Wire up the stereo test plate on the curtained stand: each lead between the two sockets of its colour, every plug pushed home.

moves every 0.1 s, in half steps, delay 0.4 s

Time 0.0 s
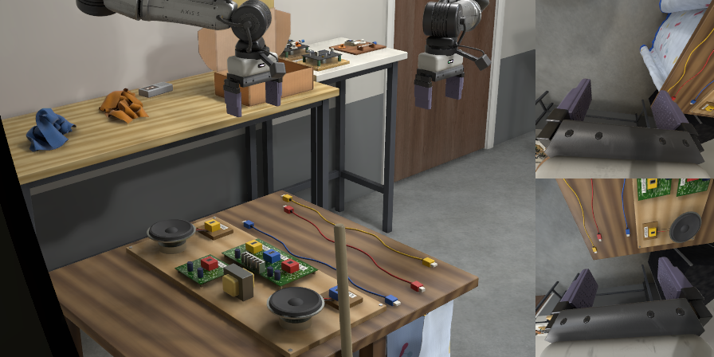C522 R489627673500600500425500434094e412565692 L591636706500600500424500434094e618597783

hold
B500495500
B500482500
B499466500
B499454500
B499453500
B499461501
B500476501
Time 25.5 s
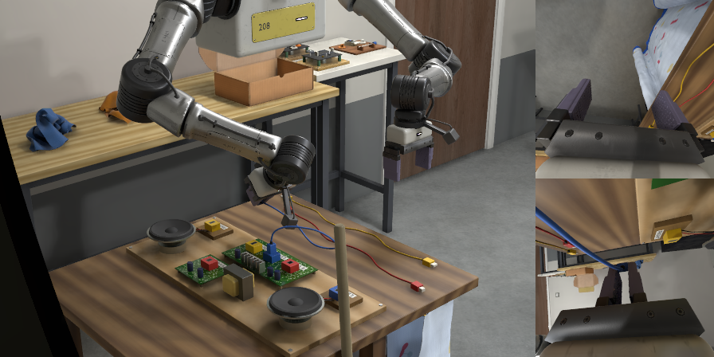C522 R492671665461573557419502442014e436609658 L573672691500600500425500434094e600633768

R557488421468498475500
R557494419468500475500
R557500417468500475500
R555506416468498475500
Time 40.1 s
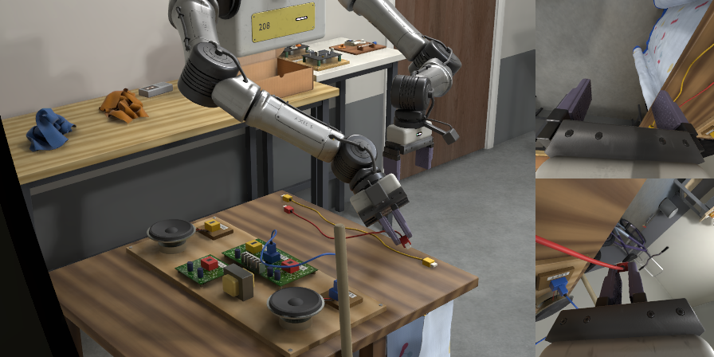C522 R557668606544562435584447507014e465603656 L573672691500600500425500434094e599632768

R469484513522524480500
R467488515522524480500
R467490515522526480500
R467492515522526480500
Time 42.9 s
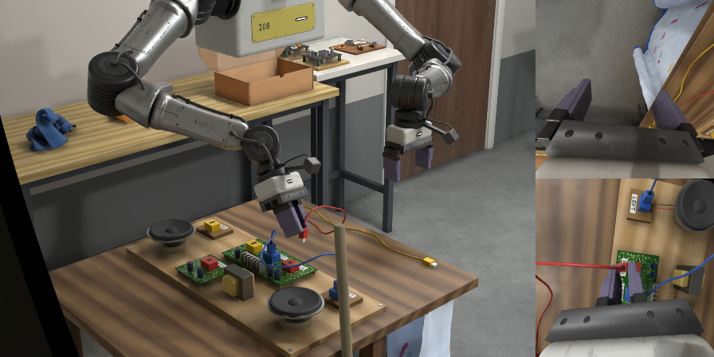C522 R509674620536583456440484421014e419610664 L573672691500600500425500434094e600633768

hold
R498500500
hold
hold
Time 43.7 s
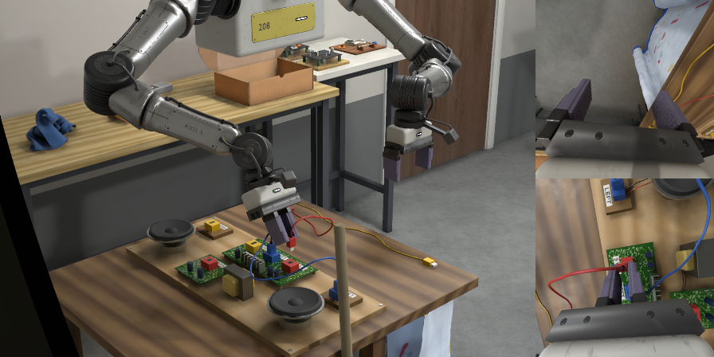C522 R505676618534584459424500435014e417609665 L573672691500600500425500434094e599632768

R496524498
R498522500
R500516500
R500512500
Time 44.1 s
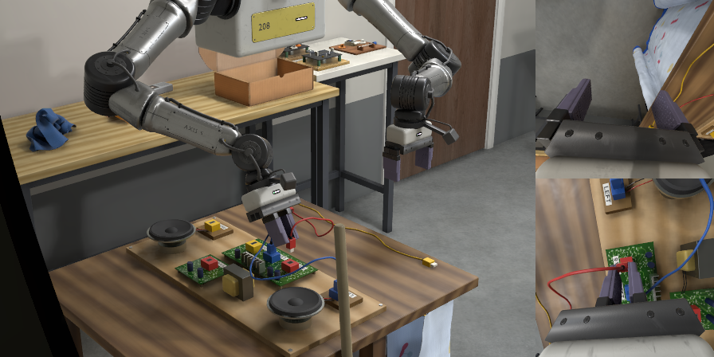C522 R505678618534585460424500435014e418610665 L573672691500600500425500434094e599632768

R500510502
R500508502
R500506502
R500506502502500502500
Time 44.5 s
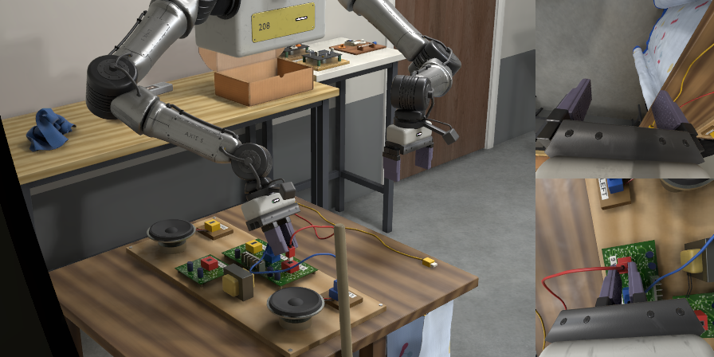C522 R505682618534585460424500435014e419612665 L573672691500600500425500434094e599632768

R500510504
R498512506
hold
hold
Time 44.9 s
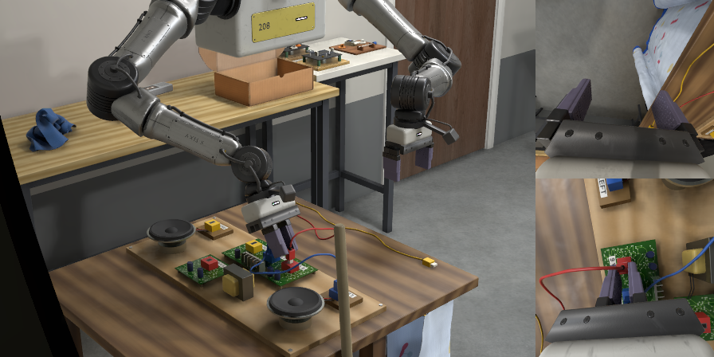C522 R505683618534585460424500435014e419612665 L573672691500600500425500434094e599632768

R499518508504500502500
R499526508
R499532510504500504500
R499538510506500504500
R497544514
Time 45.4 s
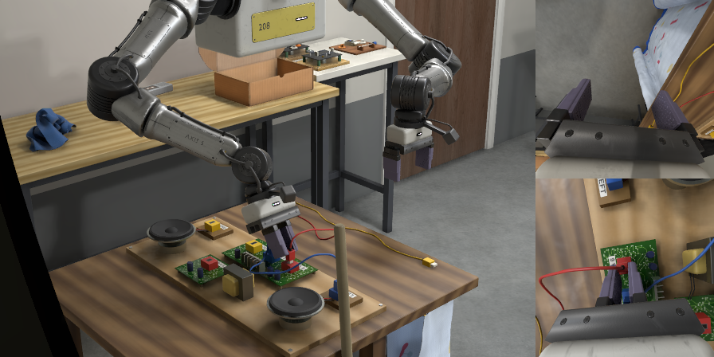C522 R505683618534585460424500435014e419613665 L573672691500600500425500434094e599632768

R497548516507500507500
R496544518
R497538516
R499526512506500502500
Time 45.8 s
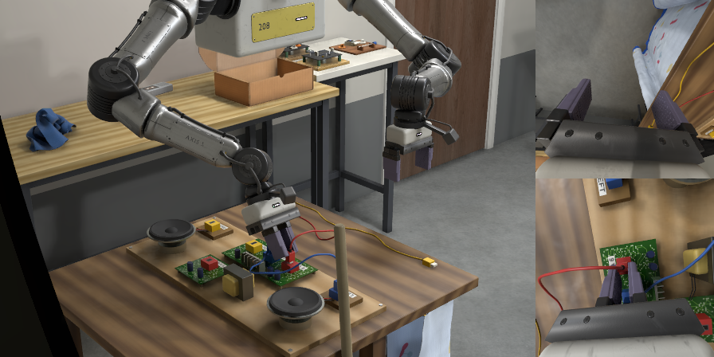C522 R505684618534585460424500435014e419613665 L573672690500600500425500434094e599632768

R499514506504500500500
R500504502502500500500
R502498500
hold
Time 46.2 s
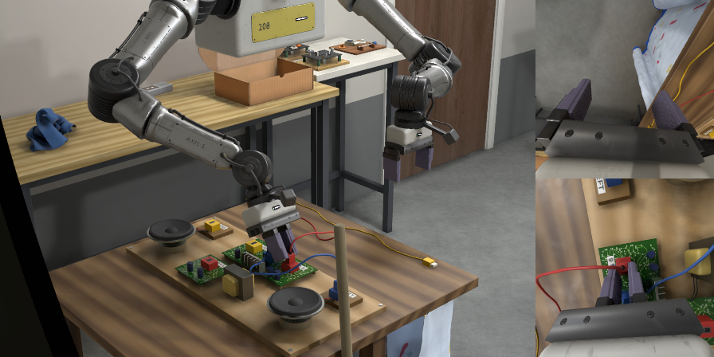C522 R505685618534585460424500435014e419614665 L573672690500600500425500434094e599633768

hold
hold
R502498500500500498510
R502500500500500498511
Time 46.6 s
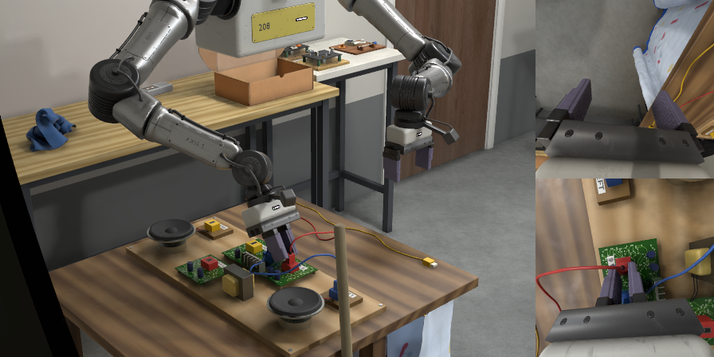C522 R505685618534585460424500435014e420614665 L573672691500600500425500434094e600633768

hold
hold
R500502500
R498500502500500500509
R496492506
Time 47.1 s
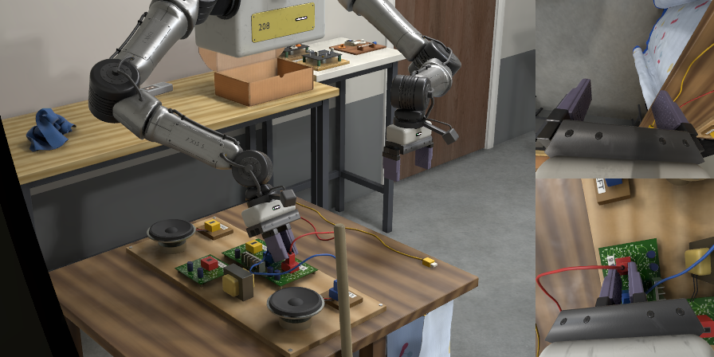C522 R505685618534585460424500435016e420614665 L573672691500600500425500434094e600632768

R491480511
R488464523502500502500
R485448535508500505500
R488438547517502511500
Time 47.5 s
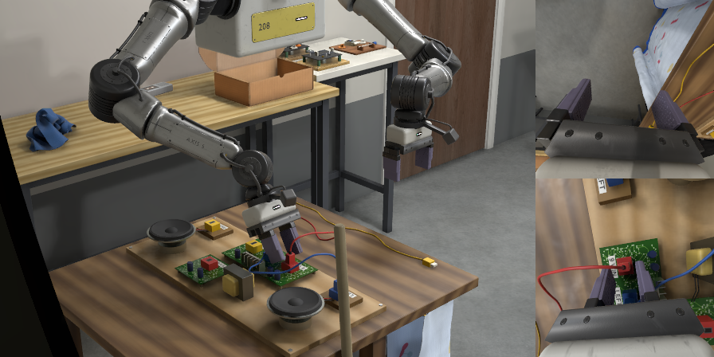C522 R505684618534585460424500435034e419613665 L573672691500600500425500434094e599632768

R491436557529502518500
R496440566532500521500
R498446572534500523500e511474487
R500452576534502523500
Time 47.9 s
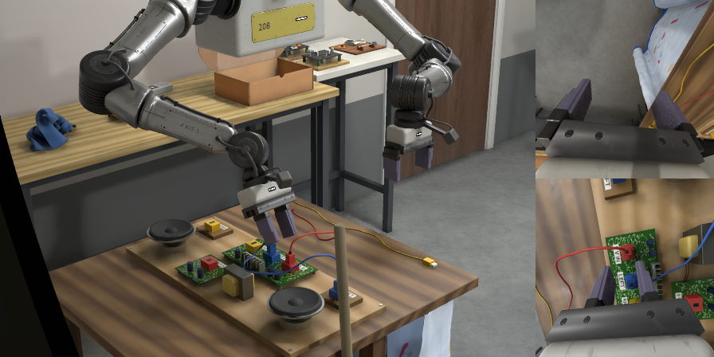C522 R502676624532587463423501436034e415609666 L573672691500600500425500434094e600632768

R503458581534502523500
R505466585534502525500
R507474585534502525500
R509482587534502523500
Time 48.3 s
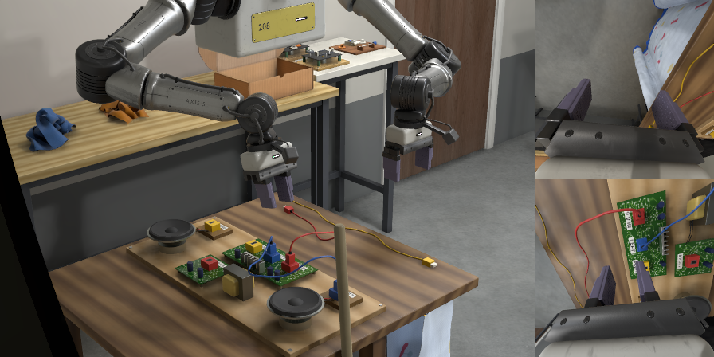C522 R501662640515598487422504437034e415602663 L573672691500600500425500434094e600633768

R509490587534502523500
R509500587534502525500
R509508587532502525500
R509518585532502525500
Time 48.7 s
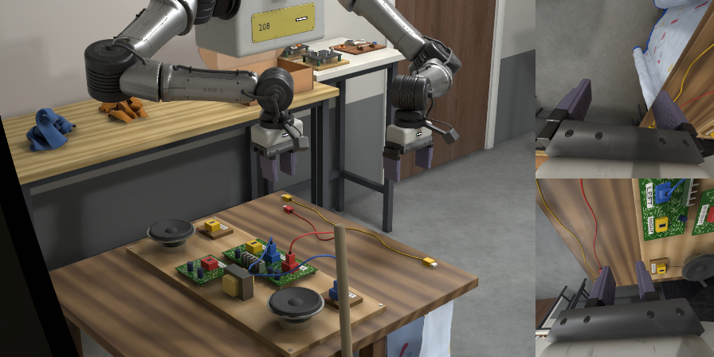C522 R502656658498599511421505439034e422603661 L573672691500600500425500434094e600633768

R507528581532502525500
R508540573532502525500e546534500
R506552567532500525500
R505562555532500525500
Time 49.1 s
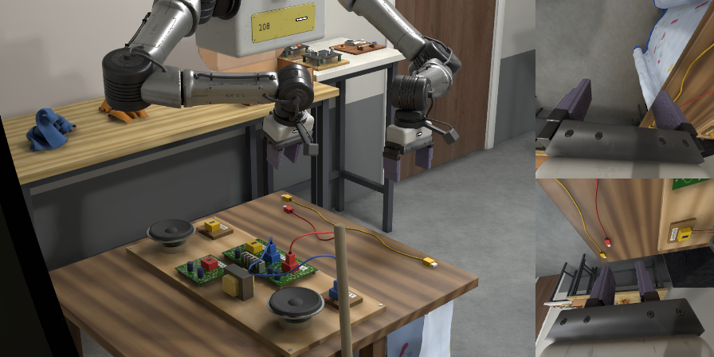C522 R503657674483593532419505442034e428606659 L573672691500600500425500434094e600633768

R504568543530502525500
R504568528530502525500
R505558514530500523500
R503542506524500520500
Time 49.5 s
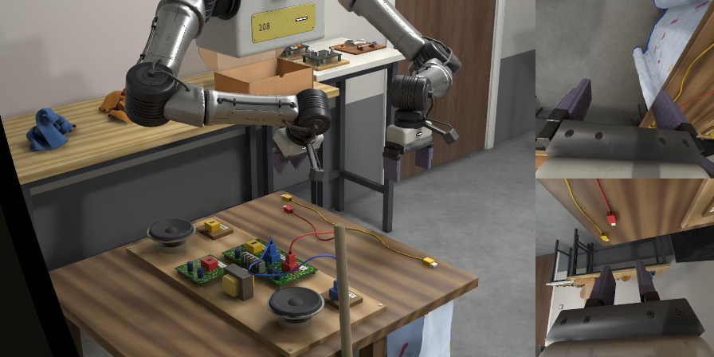C522 R505668691465576555418503443034e441617660 L573672691500600500425500434094e600633768

R502526500519500516500
R500512500
R500504500504500502500
hold
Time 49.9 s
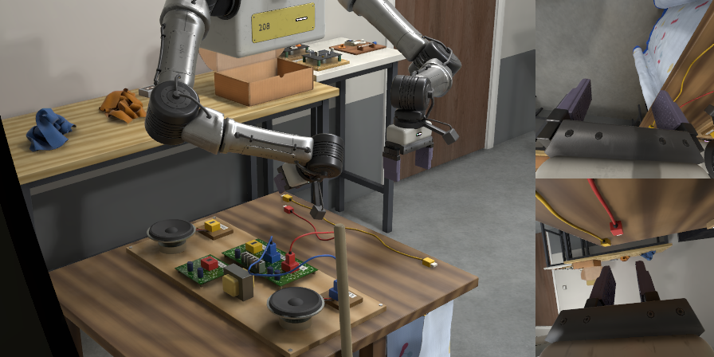C522 R506680695454556569417501444034e450627664 L573672691500600500425500434094e600633768

hold
R500506498498500500491
R500512498498502500500
R500524498
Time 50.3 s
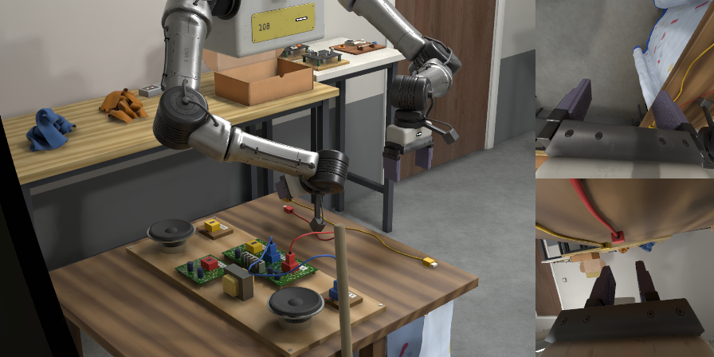C522 R506682695452550572417500444034e452629665 L573672691500600500425500434094e600633768

R500534500500502500500
R500536500500502500500
R500530500
R502520498
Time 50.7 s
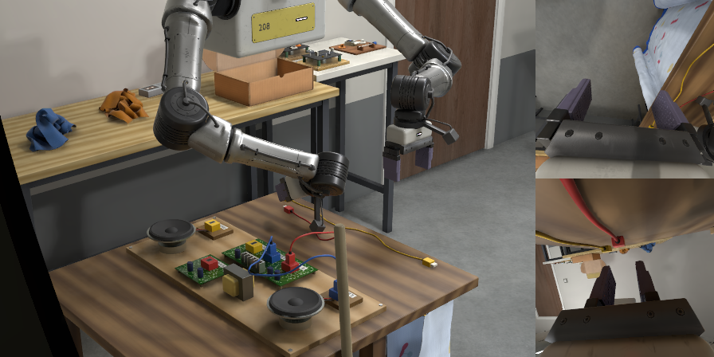C522 R506684695453551572416500445025e452630665 L573672691500600500425500434094e600633768

R502514500
hold
hold
R498502500500500500475
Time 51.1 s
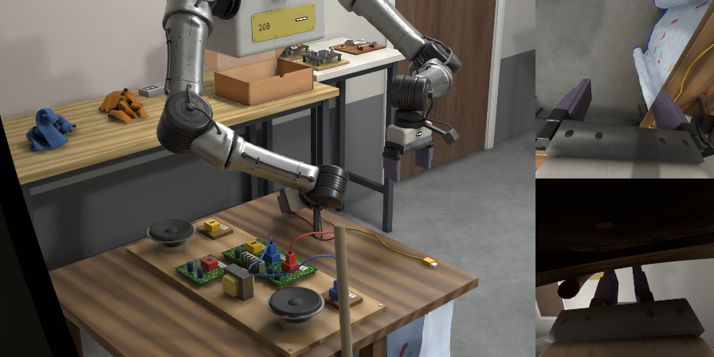C522 R506691695453551572416500446025e454632667 L573672691500600500425500434094e600633768

hold
hold
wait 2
R500502502
R500500502
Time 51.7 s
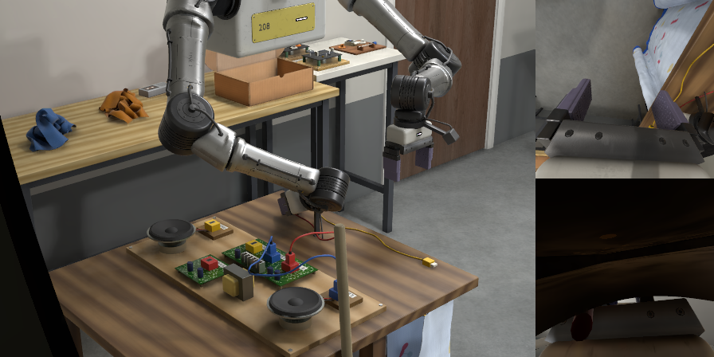C522 R506691695453551573416500446020e454633667 L573672691500600500425500434094e600633768

R498490500
R498474498498500500500
R495448490494500496500
R492430481491500491500
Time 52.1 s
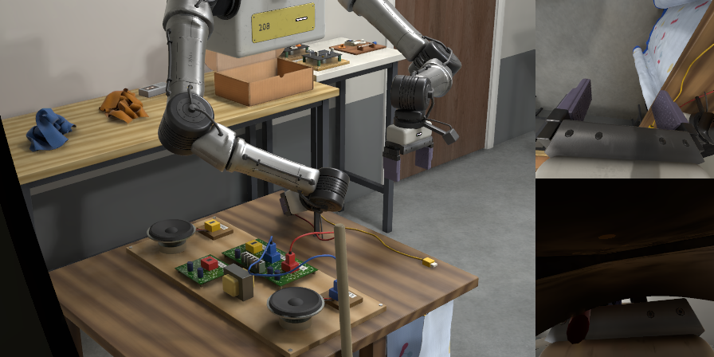C522 R506691694453551573416500446014e454633667 L573672691500600500425500434094e600633768

R484422471481500484500
R481422464474500478500e442436475
R478428454472500476500e438434479
R474438446472500476500
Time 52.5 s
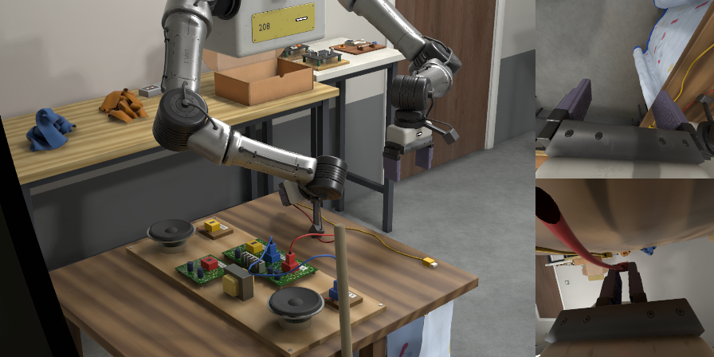C522 R505682693455555570416501446014e449628664 L573672691500600500425500434094e600633768

R471450437470500475500
R468458433470498477500
R466470429470498477500
R466480425468498477500
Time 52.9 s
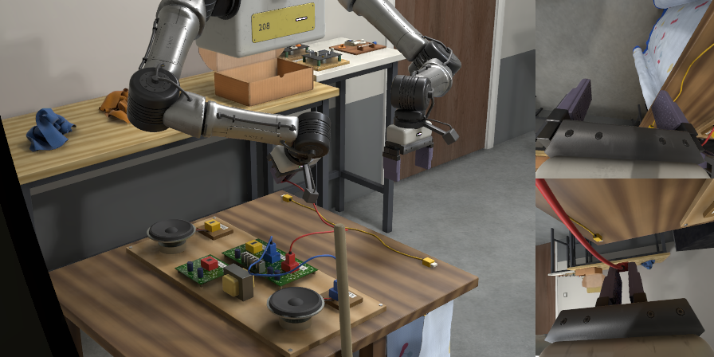C522 R500666683467575557416504445014e436614660 L573672691500600500425500434094e600633768

R465492421468498477500
R463502421470498477500
R461510420470498477500
R462516423468498477500
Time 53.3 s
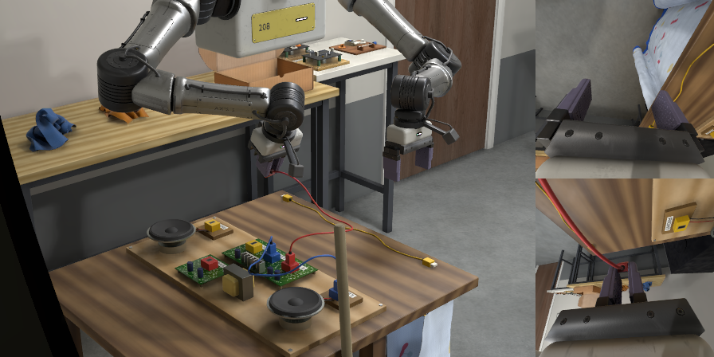C522 R494660670479589540418506444014e425607661 L573672691500600500425500434094e600633768

R462524425466498477500
R460530426468498477500
R458534428468498477500
R458536430468498477500
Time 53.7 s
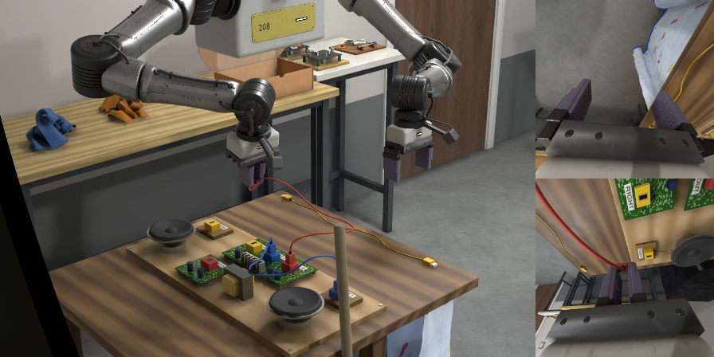C522 R485661651497599515420506441014e410599666 L573672691500600500425500434094e600633768

R457538434466498479500
R455538438466498479500
R458534448468498479500
R463528459468498479500
